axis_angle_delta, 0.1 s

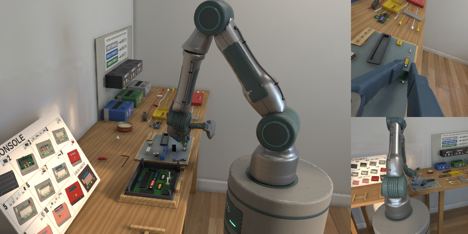R 238 -384 52, -30 -70 -65, -93 35 5, 15. Base. Camera 590 947 660, -21 -91 -35, -98 21 4

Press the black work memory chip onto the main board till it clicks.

position: -0.1 3.2 -1.1; rotation: 0.72 0.40 -0.58 0.4; gripper: 1.1
base: 0.0 0.0 0.0
